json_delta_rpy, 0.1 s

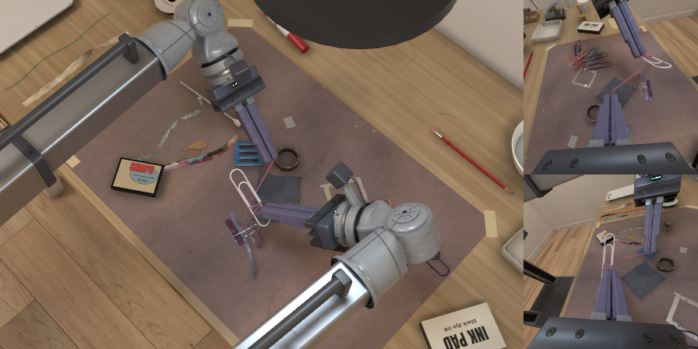R 718 -54 99, -25 79 -56, 94 6 -34, 1. L 795 30 73, -12 -73 -67, -99 16 0, 1. Camera 405 -339 1046, 33 32 -89, 71 -71 1

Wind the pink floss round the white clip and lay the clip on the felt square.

{"right": {"grip": 0.00}, "left": {"position": {"x": 1.7, "y": -9.0, "z": 13.2}, "rotation": {"roll": -3.5, "pitch": 0.9, "yaw": -0.6}, "grip": 0.06}}
